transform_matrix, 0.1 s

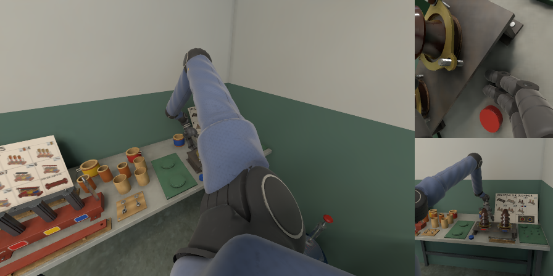R 460 -827 20, -55 20 -81, 83 2 -56, 107, tips 0 -119 157, 15 11 178, -15 10 178. Base. Head -68 32. Camera 89 -92 641, 32 -78 -53, -93 -38 0
matrix: 0.096 0.830 -0.550 0.460 0.979 0.021 0.202 -0.827 0.179 -0.558 -0.811 0.020; gripper: 0.107; thumb: 0.000 -0.119 0.157; index: 0.015 0.011 0.178; middle: -0.015 0.010 0.178
base: 0.000 0.000 0.000
head: -1.182 0.557

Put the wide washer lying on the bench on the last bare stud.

matrix: 0.096 0.831 -0.549 0.470 0.979 0.021 0.203 -0.823 0.181 -0.556 -0.811 0.019; gripper: 0.108; middle: -0.015 0.013 0.179
base: 0.000 0.000 0.001
head: -1.180 0.558
